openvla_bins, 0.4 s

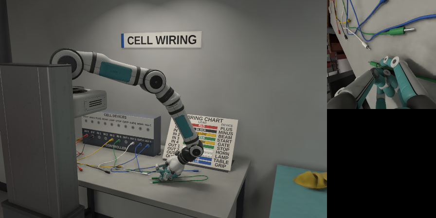R -13 354 1407, -69 64 34, 38 71 -59, 20, tips 0 28 98, 11 -7 145, -7 -11 122, -9 8 145, -26 -8 109. Base. Camera 643, 1 -98 -20

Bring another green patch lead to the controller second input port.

128 128 128 128 128 128 47 128 128 128 134 131 130 128 128 128 128 134 130 128 128 128 128 128 128
